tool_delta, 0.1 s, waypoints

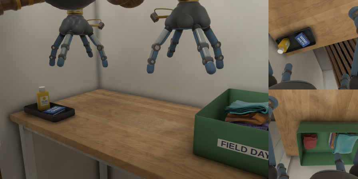R 155 98 672, 2 100 4, 98 -3 19, 195, tips 0 -110 179, 146 0 158, 0 110 179, -146 0 158. L -223 116 890, 0 100 0, 99 0 -16, 195, tips 0 110 178, 146 0 157, 0 -110 179, -146 0 158. Base. Camera 339, 0 25 97, 100 0 0

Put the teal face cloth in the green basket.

R499492499500500497500i500500501m500500500r500500500 L497502500500500498500t500500500i500500500m500500500r501500501 B500500500
